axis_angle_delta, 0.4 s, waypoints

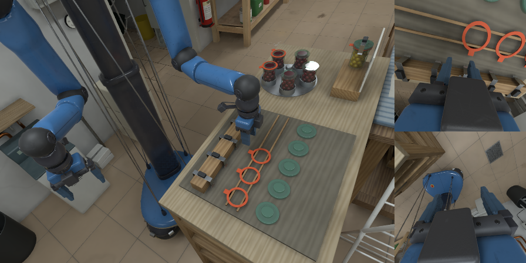R 315 -288 135, 0 0 -100, 0 -100 0, 94. L 439 265 67, 0 1 -100, 44 -90 -1, 40. Base. Camera 871 -75 719, -65 23 -73, 51 84 -19

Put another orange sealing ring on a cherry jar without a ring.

right position: 0.0 -0.1 0.0
left position: 1.9 -1.9 -2.4; rotation: -0.24 -0.15 -0.96 2.5
base: 0.0 0.0 0.0
